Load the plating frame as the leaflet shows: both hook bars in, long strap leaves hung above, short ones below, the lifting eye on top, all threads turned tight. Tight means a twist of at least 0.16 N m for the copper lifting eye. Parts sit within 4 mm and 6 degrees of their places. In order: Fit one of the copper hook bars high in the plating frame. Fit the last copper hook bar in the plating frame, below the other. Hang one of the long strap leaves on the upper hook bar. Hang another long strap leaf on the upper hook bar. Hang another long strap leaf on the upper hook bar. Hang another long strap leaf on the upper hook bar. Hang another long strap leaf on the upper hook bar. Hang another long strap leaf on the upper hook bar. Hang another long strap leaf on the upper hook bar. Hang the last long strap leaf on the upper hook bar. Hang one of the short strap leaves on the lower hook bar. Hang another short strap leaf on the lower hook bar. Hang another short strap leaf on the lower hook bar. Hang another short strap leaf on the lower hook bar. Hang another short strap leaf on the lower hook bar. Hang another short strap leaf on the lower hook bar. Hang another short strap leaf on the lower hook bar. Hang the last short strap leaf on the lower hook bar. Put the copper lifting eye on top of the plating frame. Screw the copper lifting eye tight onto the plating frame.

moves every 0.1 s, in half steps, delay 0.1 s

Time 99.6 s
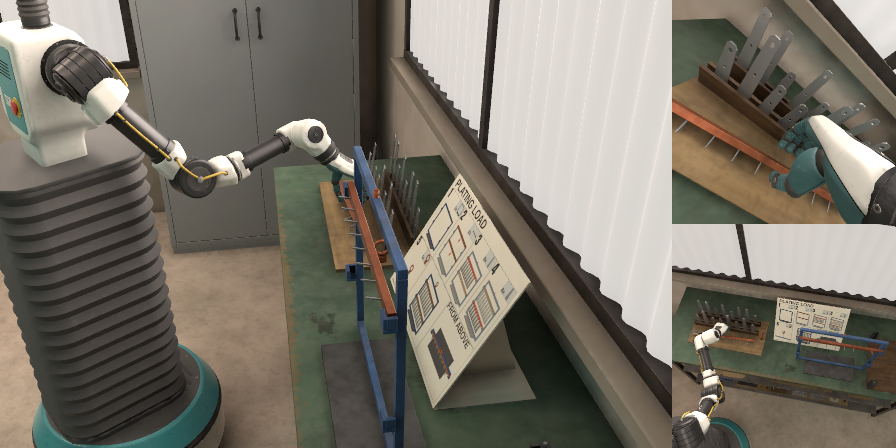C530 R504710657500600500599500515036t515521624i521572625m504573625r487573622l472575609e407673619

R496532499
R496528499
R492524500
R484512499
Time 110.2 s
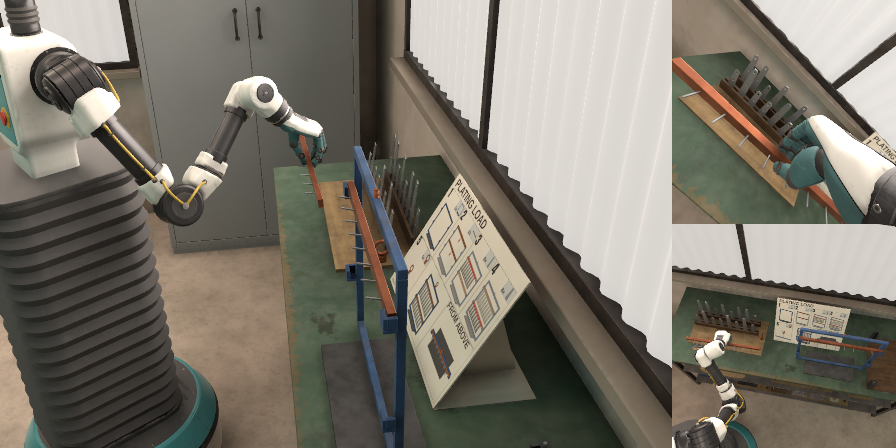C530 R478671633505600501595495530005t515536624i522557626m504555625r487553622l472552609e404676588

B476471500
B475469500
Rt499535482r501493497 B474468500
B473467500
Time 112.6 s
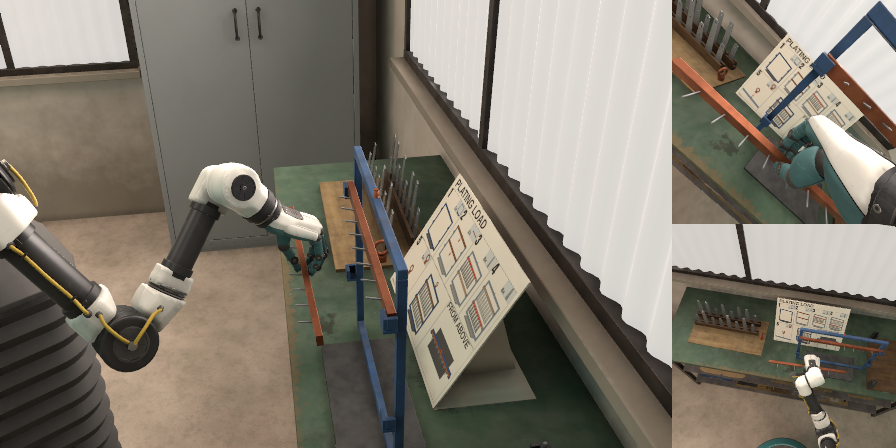C530 R479671514505600501595495530005t515536624i522557626m504555625r487553622l472552609e405676470

B476471501
B479473500
B481476500
B482478500
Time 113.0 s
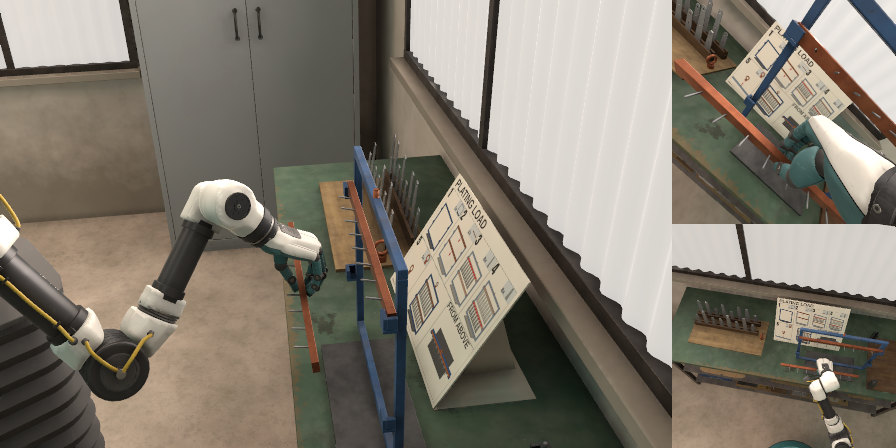C530 R479671498505600501595495530005t515535624i520557625m504555625r487552621l472552609e405676454

B483480500
B485482500
B488485500
B490487500
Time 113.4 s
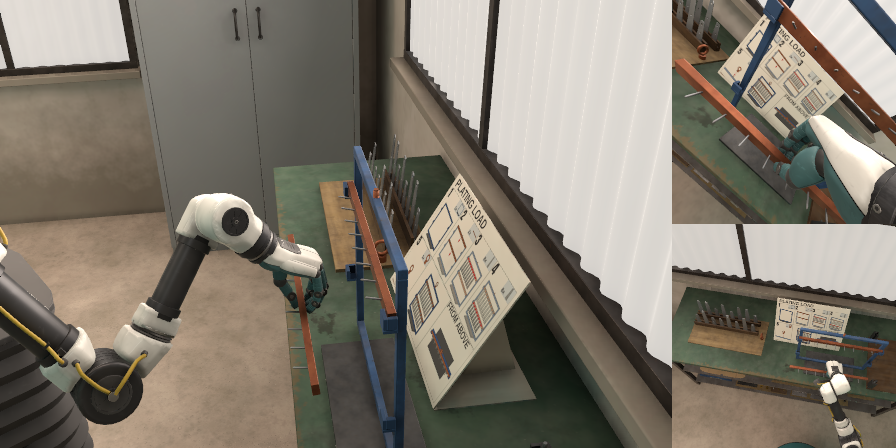C530 R479671486505600501595495530005t515535624i520557625m504555625r487552621l472552609e405676443

B491490500
B494493500
B496495500
B498497500
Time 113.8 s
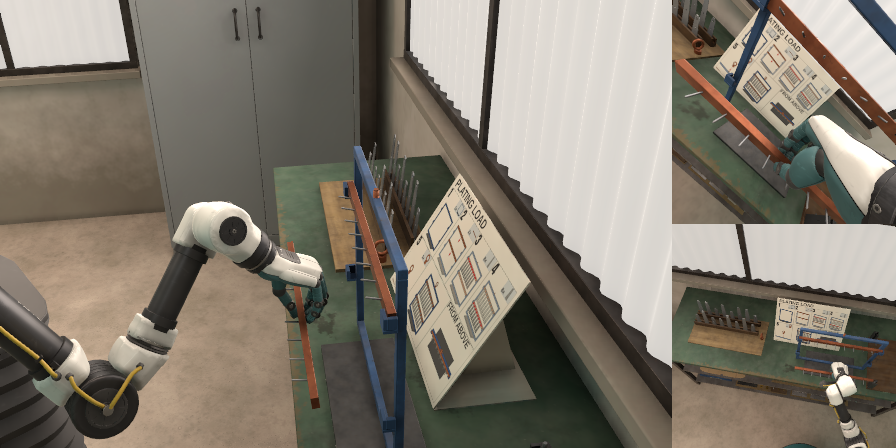C530 R479671480505600501595495530005t515535624i520557625m504555625r487552621l472552609e405676437

hold
hold
hold
hold
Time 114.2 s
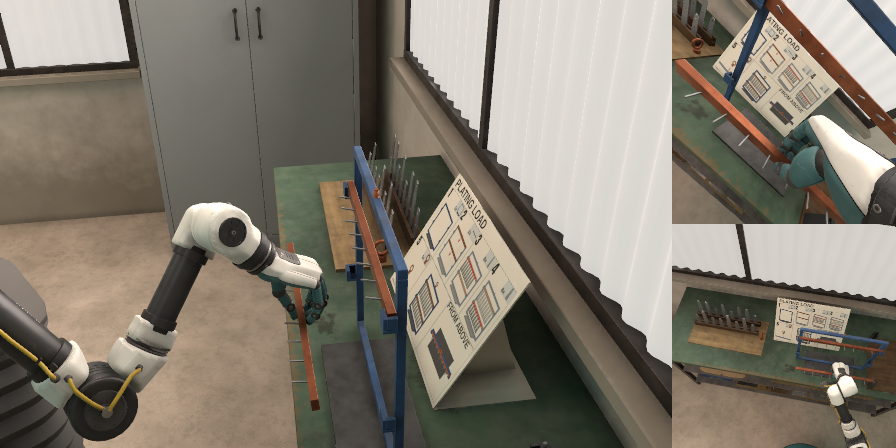C530 R480671480505600501595495530005t515535624i520557625m504555625r487552621l472552609e405676436

R498490499
R508492502
R522496504498500501500
R541500508497502503500
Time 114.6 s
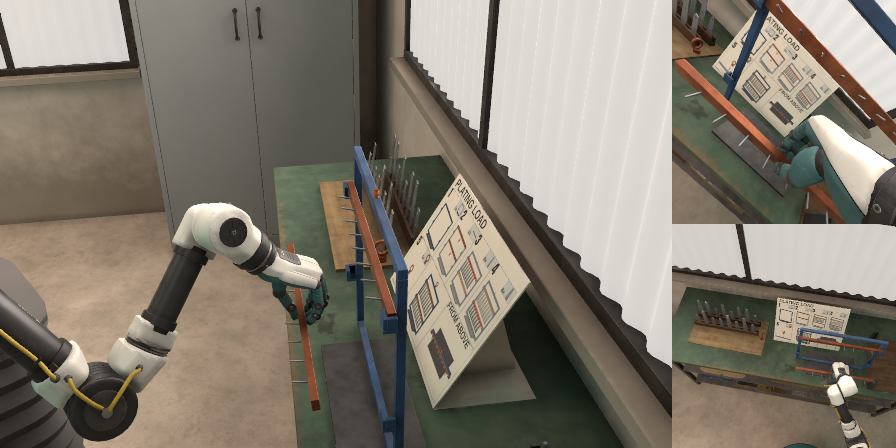C530 R480671480505600501595495530005t515535624i520557625m504555625r487552621l472552609e406676436

R555504512497502503500
R563506513497502503500
R565506513497502503500
R565506513497502503500
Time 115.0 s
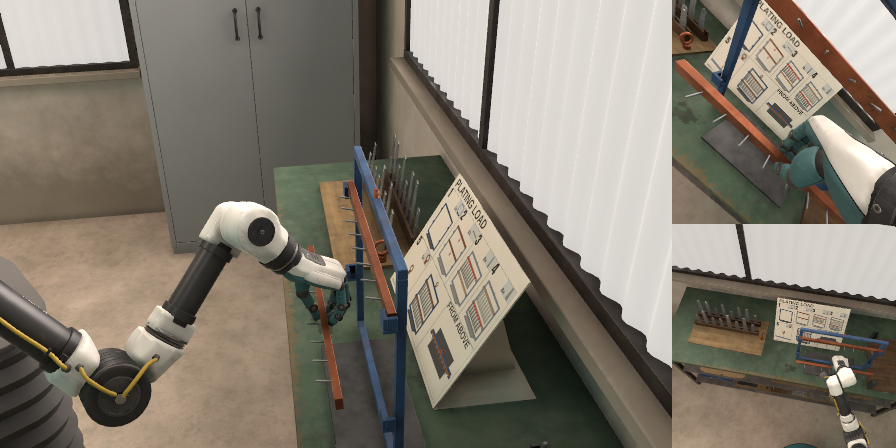C530 R490674482502600499596498529005t515535624i520557625m504555625r487552621l472552609e411673440

R561504512497502503500t498534483i499474486m501491496r502493497
R549502511498502501500
R539498508498502501500
R522494504
